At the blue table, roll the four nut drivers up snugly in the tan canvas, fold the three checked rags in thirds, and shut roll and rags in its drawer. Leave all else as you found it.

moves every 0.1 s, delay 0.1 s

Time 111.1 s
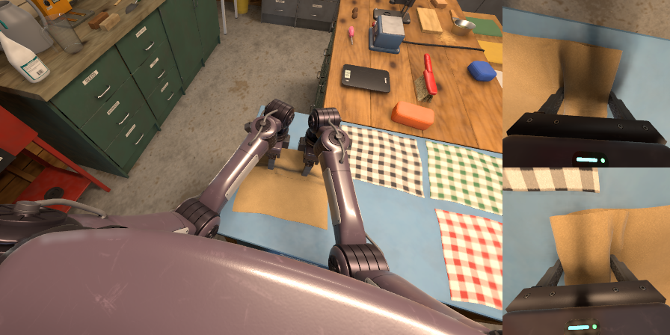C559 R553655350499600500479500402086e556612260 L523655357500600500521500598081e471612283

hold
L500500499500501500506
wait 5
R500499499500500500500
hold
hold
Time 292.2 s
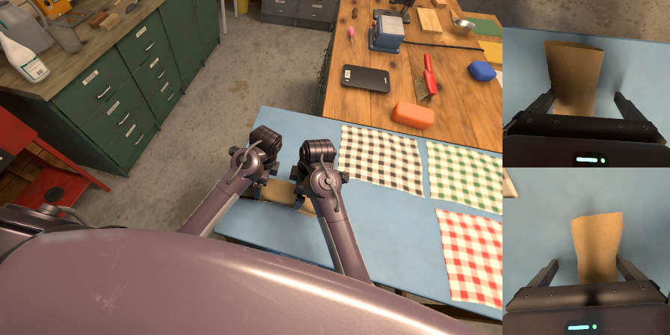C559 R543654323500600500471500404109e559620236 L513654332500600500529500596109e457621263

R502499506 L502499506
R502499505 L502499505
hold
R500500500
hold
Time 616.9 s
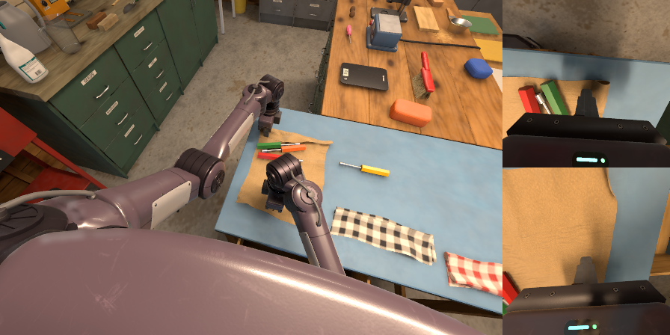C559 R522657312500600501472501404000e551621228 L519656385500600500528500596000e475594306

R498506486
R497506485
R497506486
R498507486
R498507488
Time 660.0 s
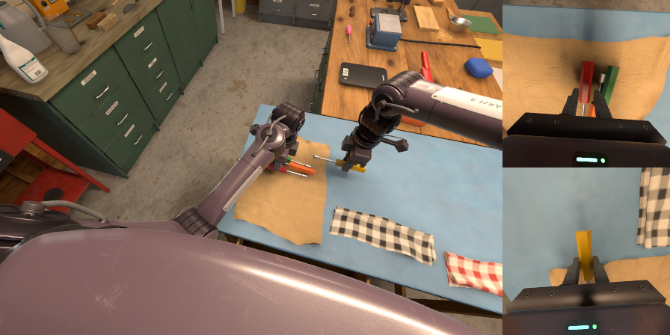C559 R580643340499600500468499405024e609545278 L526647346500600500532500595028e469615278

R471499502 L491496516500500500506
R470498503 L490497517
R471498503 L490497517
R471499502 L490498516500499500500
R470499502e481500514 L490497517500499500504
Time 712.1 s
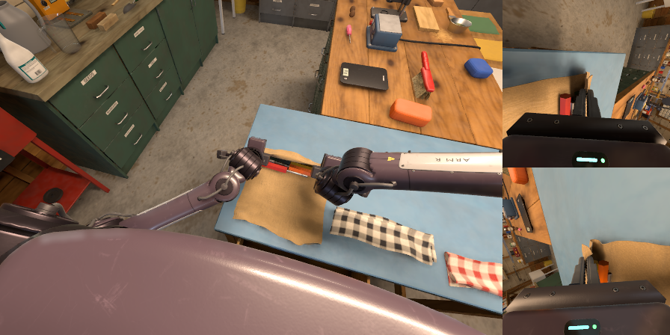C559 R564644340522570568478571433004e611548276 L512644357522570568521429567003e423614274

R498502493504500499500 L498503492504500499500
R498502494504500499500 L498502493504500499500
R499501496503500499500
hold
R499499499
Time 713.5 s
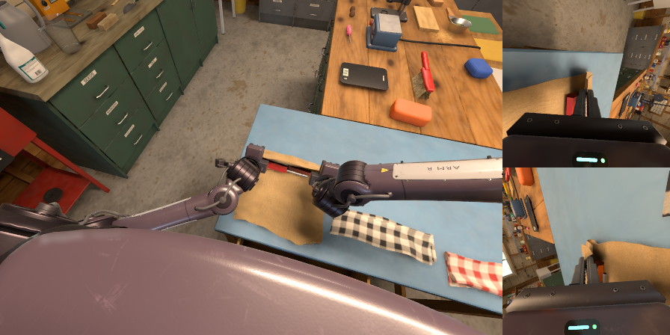C559 R563645337524565572480576438004e610549278 L511646353523565573520424562003e419611274

R500499499500500500505 L500499499501500500510
L500499499501500500506
hold
hold
hold
L500499499500500500497
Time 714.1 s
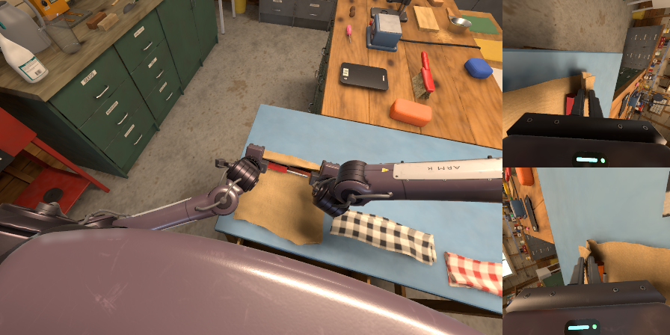C559 R563645337524565572480576438007e610549278 L511646353523564573520423561007e419611275

R499499497 L499499497
R498500495502500500500 L498500494501500499505
R498500493 L498501491502500499500
R498500492502500499500e496499504 L498500491503501499500
R498501492503500499500 L498499492503501499500
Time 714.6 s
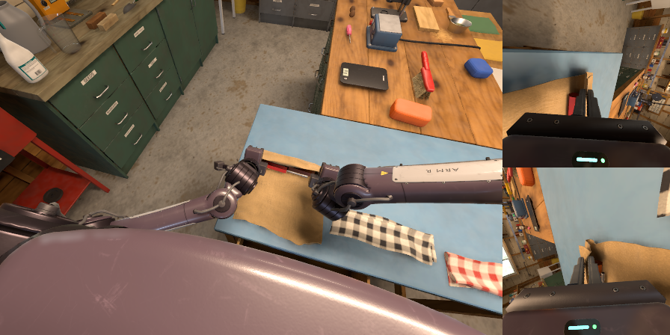C559 R562645336524564574480577440007e610549278 L510646351524563574519423560003e417611274

R498501493503500499500 L498500492503500500500
R498500493502500499500 L498500492502500500500
R499501493502500499500 L499500492502500499500
R499501493502500499500 L498501491502500499500
R498501492 L498502491502500500500
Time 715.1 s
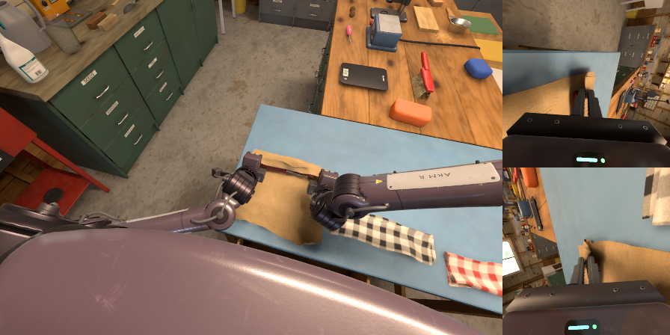C559 R562647332525560576482580443007e607550280 L509646348525559576518420556006e415610273

R497502492501500500500 L498502492
R498502492 L498502492501500500500
R498502492501500500500 L498502492501500499500
R498503492 L498503492
R498503492501500499500 L498503492501500500500
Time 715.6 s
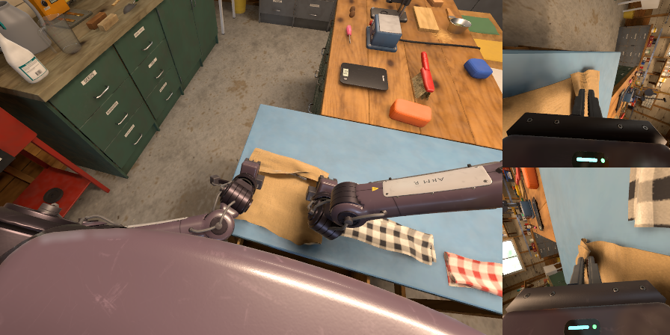C559 R560648329525558578482581445007e606551281 L508648344526557578518418555005e414610272

R498502491501500499497 L498502492
R498502491 L498502492501500500500
R498503492501500500500 L498502492
R498502494 L499502494501500500500
R499500497501500500505 L499501497
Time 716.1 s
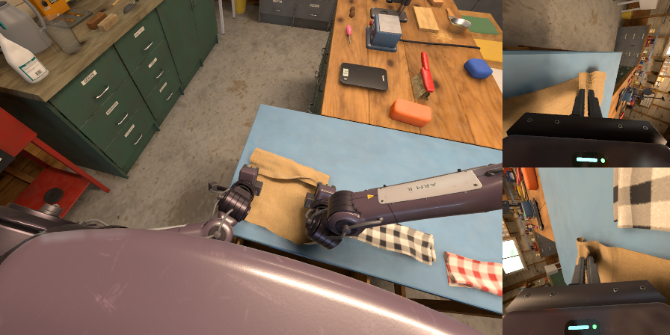C559 R559650325525557578483582446003e605553282 L507650340526556579518417553005e413610270

hold
hold
hold
hold
hold
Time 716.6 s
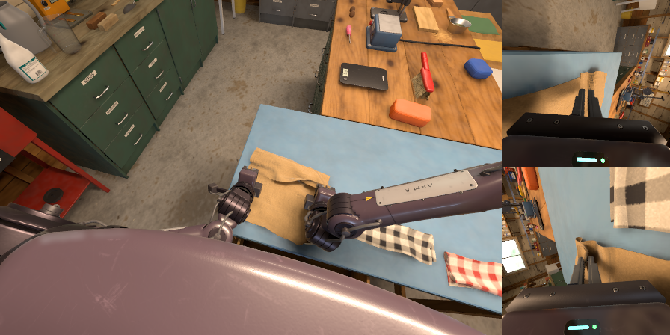C559 R559650324525556579483583447007e604553282 L507650339526556579518417553005e413610269

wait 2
R499499497498501500514 L499498496499500500515
R498498493497501500518 L499497493497500500519
R497497488495501501500 L498495489494500501500
R495495486493501503522 L496494486493501502521
R495494485492501503500 L497494484492501503500
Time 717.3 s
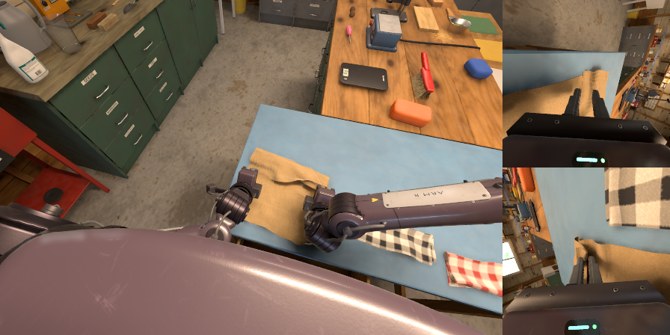C559 R558649321526561575481579442017e609558277 L506649336525561575519421558028e412610269

R494494486492500503509 L498494484492501503504
R494495488492500503500 L499495486492501503500
R493496491492501503500e505546462 L499497489492501503500
R493497492493501503503e495550464 L500498490492501503503
R494497494494501503500e487547468 L500498491493501503500
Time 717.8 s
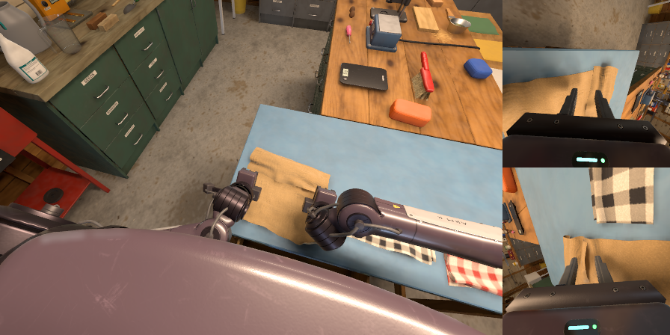C558 R555647314522574563476567430036e618577257 L505647329523573564525432569036e412609269

R493496495495501502500e478549467 L500498491494501502500
R494496495495501502503e468551461 L501498491494501502503
R493496494494501503500e455554456 L501498491493501503500
R495497493494502503500e443551453 L501498491493501503500
R497498492494503502500e438541456 L501498490493501502500
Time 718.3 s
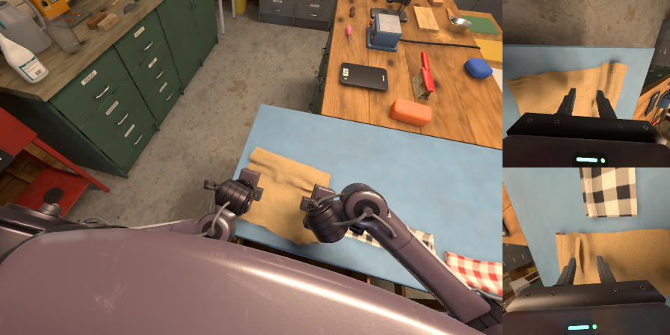C558 R551645311519582554471557423039e603605235 L505646325520582553529443577039e414610271

R499500493495502501500e455522470 L501498492495500502500
R500500496497501500500e489504486 L500499496498500501500
Re512495495
Re518492498
Re517492498
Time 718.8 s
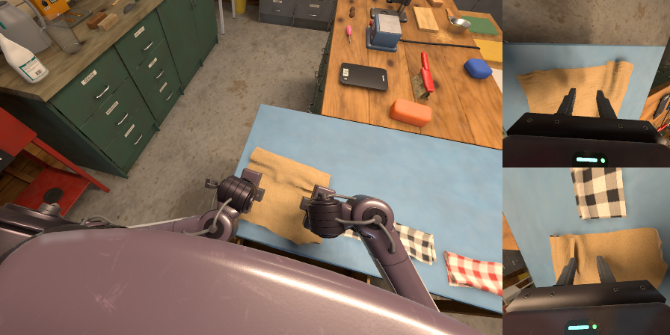C558 R551646309519586547469551420039e587616221 L506646322519586548531448580039e416611272

R499498499501500500503e513493498 L500499498500500500503
R496497496497501502500e483507488 L500499494496500501500
R493498491492501504500e448518476 L500498489492501503500
R494500490493501503500e458513481 L500498490493501503500
R497500495497501500500e492502493 L500499495
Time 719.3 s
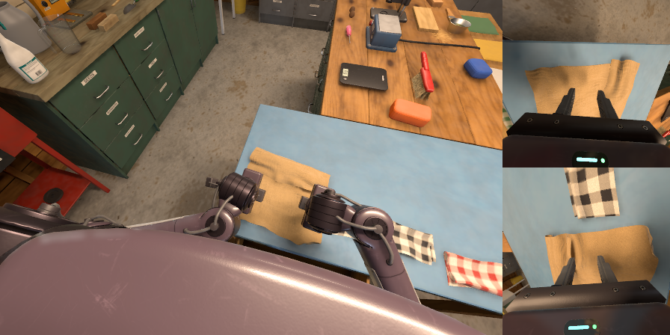C558 R549645307516590541466544417042e581617214 L506645320517589541533455583042e417611272

Re510497499
R502499500500500500500e514496499
R500499498499500501503e510496497 L501499497499501501503
R496499493495501502500e481504493 L500499491494501502500
R492500488491501504500 L499500487490501503500
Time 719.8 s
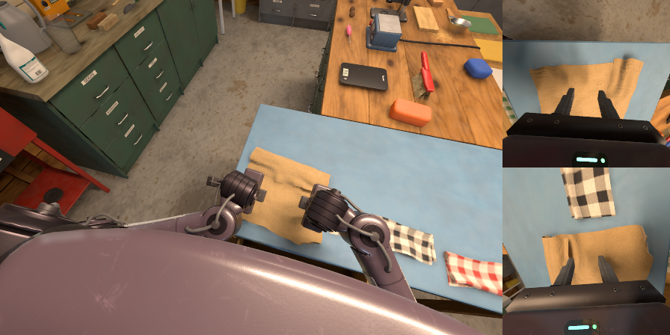C558 R549645306516591537465540415045e581617211 L506645318515591538535459584045e418612273

R491501485489501504500 L498502486489501504500
R492501483489501504500e466502493 L498502486489501505500
R493503482489501504500e472500493 L499502487489500505500
R494504481490500504500 L499503487490500504500
R494504481490500504500 L499504487490500504500
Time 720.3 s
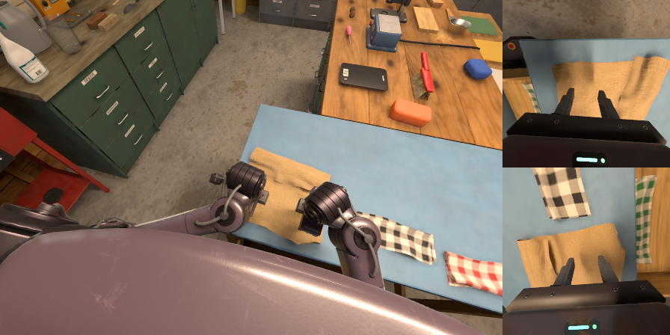C558 R545646298508598517461519410045e560620207 L505647311508598518538480590045e424614273

R495504482490500504500 L497504488490500504500
R495505482490500504500 L497504489490500504500
R495505484492500503500 L497504489491500504500
R497503490495500502500 L499502493
hold
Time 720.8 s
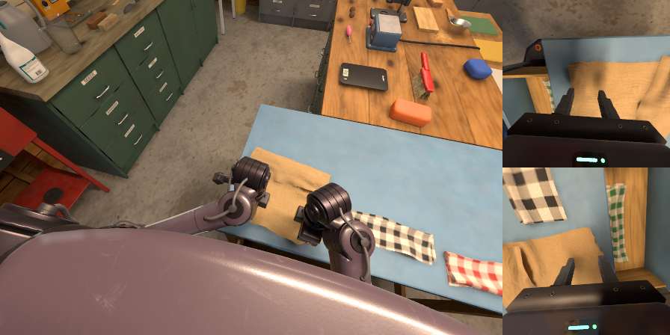C558 R542649289501600500461500408045e547618204 L504649306501600500539499592045e429616271

hold
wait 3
R501500500
hold
hold
R500500499 L500500499
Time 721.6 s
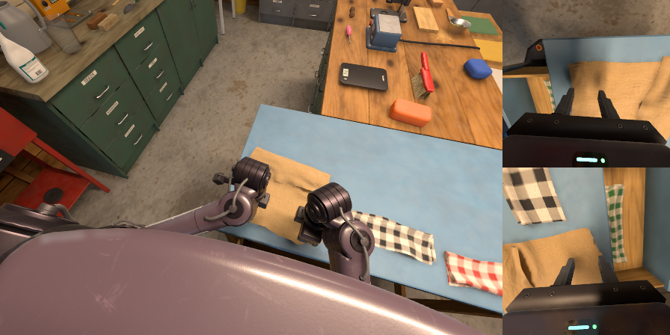C558 R542649289500600499461500408045e546618204 L504649305501600500539499592045e429616271

R500504499 L500504499
R500508499 L500508499
R501510499 L500509500e502501498
R501510499 L500509500
R500510499 L500510500
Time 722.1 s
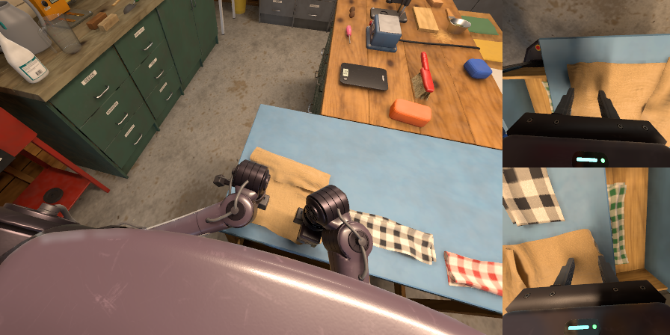C558 R542653289500600499461500408045e547618203 L504653306501600500539500592045e429617270

R500509499 L501509499
L500505499
R500501499
hold
hold
hold
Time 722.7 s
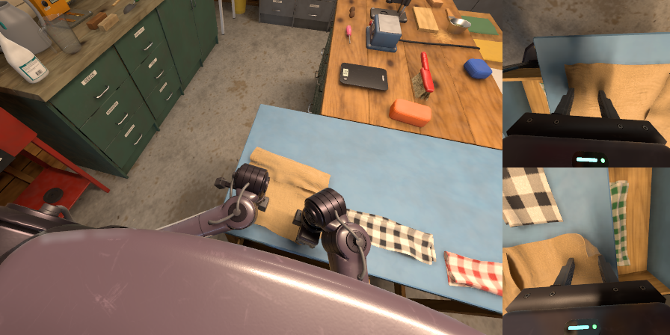C558 R542656289500600499461500408045e549618203 L504656306501600500539499592045e430618268

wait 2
R500500499 L500500499
R500501499 L500501499
R500502499 L500501499
L500501499
R500501499
R500502499 L500501499
L500502499
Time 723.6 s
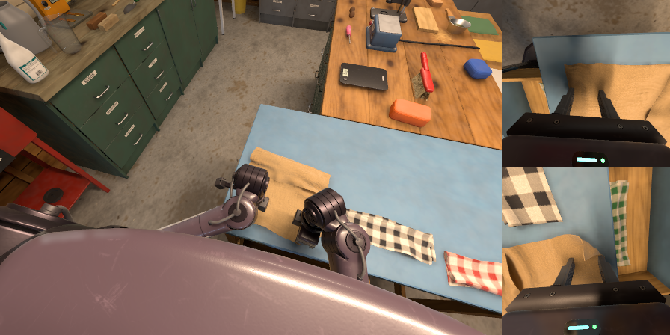C558 R542657289500600499461499408045e549618203 L504656306501600500539500592045e430618267

R500502499
R500502499501500500496 L500502499500500500496
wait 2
R500503499
hold
R500502499
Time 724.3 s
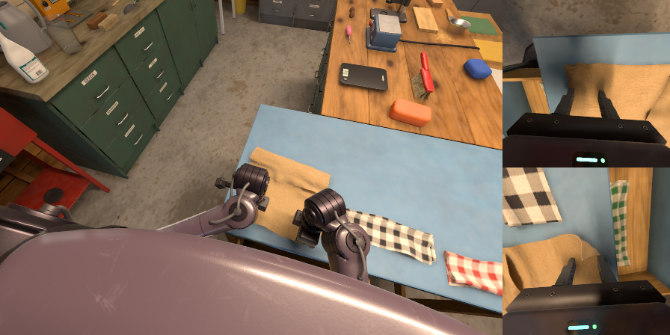C558 R542657289500600500461500408041e549618203 L504656306501600500539500592045e431618268

hold
hold
R500502500500500500496 L500502500500500500495
hold
R501503501501500500495 L501502501501500500495
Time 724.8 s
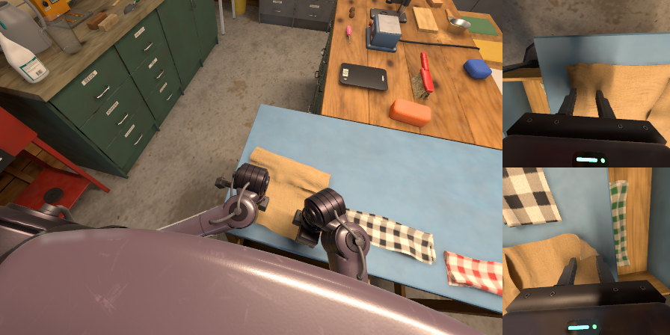C558 R542657289500600499461499408037e549618203 L504656306500600499539500592036e431618268

R501502502 L501502502
R502502502500500500495 L501502502501500500495
R502502502 L501503502
R501502502501501500495 L502503502500501500496
R501503503 L501503502
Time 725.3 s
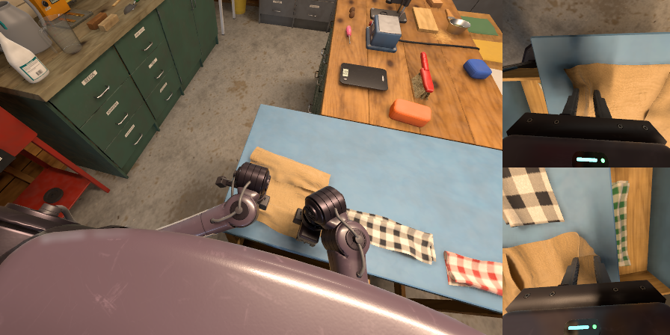C558 R543657290500600499461499408023e549618204 L505656307500600500539500592023e431618268

R502503502501500500495 L501503502501500500494
R502502502 L501502502
R501502502500500500495 L501503502500500500496
R501502503 L501503502
R501503503501500500496 L501503502501500500495
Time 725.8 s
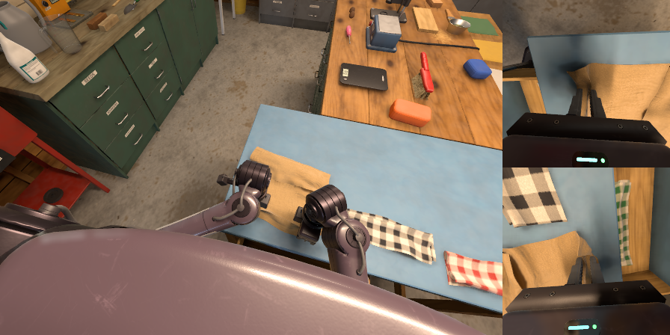C558 R543657292500600499460499408013e549619205 L505656308500600499539500592014e433618269

R501503502 L501502502
R501502502500499500495 L501503502500500500495
R501502502500499500495 L501503502
R501503502501500500500 L501503502
R502503502 L501503502
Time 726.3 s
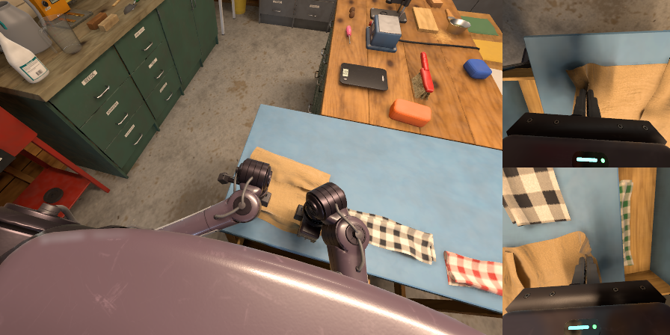C558 R544657293500600499461499408003e548619207 L506656310500600500539500592002e434618269

R502502502 L501502502
R501502503 L501502502
R501503502 L502502502
R501503501 L501503502
R501502501
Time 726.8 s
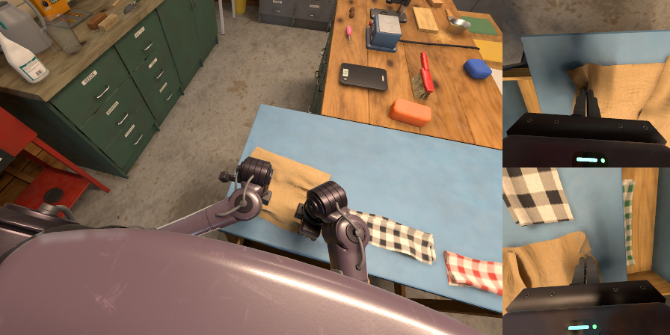C558 R544657294500600499460500408003e549619207 L506656311500600500539500592002e435618269

L500502500
hold
hold
hold
R500499499502500499500 L500499500502500500500
R500495498503500499500 L500495500503500499500
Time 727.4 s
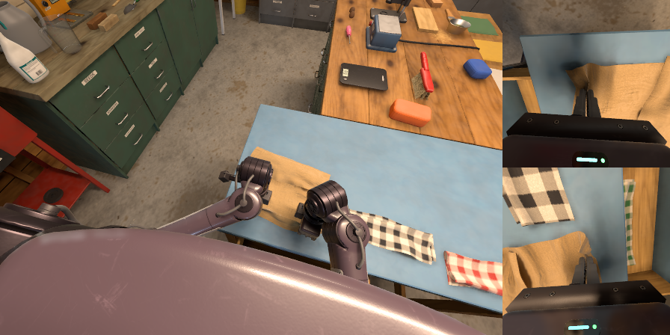C558 R544656294500600500460500408003e548619208 L506656311500600500539500592002e435618269

R500492498503500499500 L500492500503500499500
R500490498504500499500 L499490499503500499500
R501487499505499499500 L500487500505500498500
R501485501505500498500 L501485501505500498500
R501483503505500498500 L501483503505500498500
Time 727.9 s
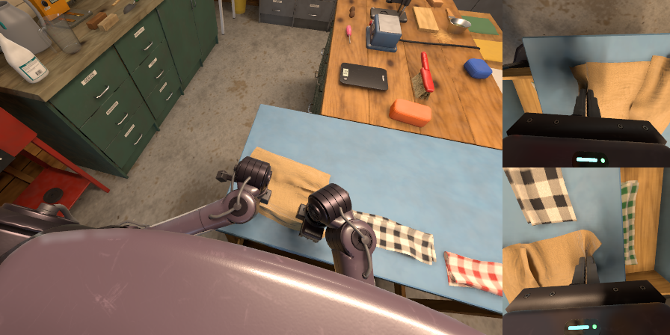C558 R544651293503600507461508408003e551619204 L506651311503600507539492592002e431617271

R501482504505500498500 L501482505506500498500
R502481506506500497500 L502481506506500497500
R503480508507500497500 L502480507506500497500
R503479509507500497500 L503479509507500497500
R503479511506500497500 L504479511507500497500e498494516
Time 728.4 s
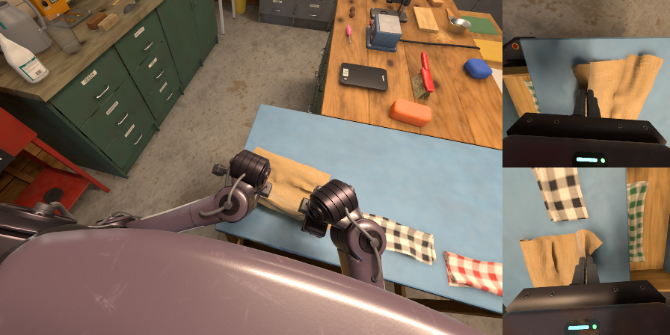C558 R546641297508598518462520410003e556619206 L507640315508598518538480590002e428615276

R504479513506500498500 L504479513506500498500e502495516
R504480515505500498500 L504480515505500498500e505497512
R505482516504500499500 L505482516
R505484517502500499500 L505484517502500499500
R505486518502500499500 L505485518502500499500
